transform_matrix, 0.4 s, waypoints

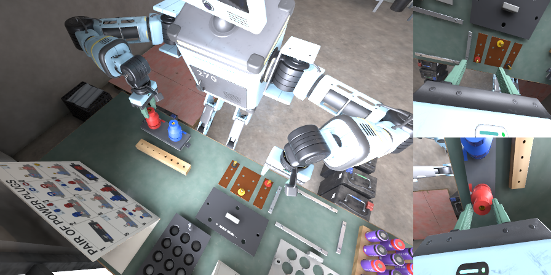R 344 -185 120, -1 0 -100, 99 14 -1, 44. L 376 359 173, 0 -2 -100, 0 -100 2, 68. Base. Camera 686 270 754, -47 -25 -85, -51 86 3
right matrix: -0.137 0.991 -0.006 0.344 0.991 0.137 0.004 -0.185 0.005 -0.005 -1.000 0.120; gripper: 0.044
left matrix: 1.000 -0.001 -0.002 0.376 -0.001 -1.000 -0.017 0.359 -0.002 0.017 -1.000 0.173; gripper: 0.068
base: 0.000 0.000 0.000

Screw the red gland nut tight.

right matrix: -0.855 0.519 -0.006 0.344 0.519 0.855 0.001 -0.184 0.006 -0.002 -1.000 0.120
left matrix: 1.000 -0.001 -0.003 0.376 -0.001 -1.000 -0.017 0.359 -0.003 0.017 -1.000 0.173
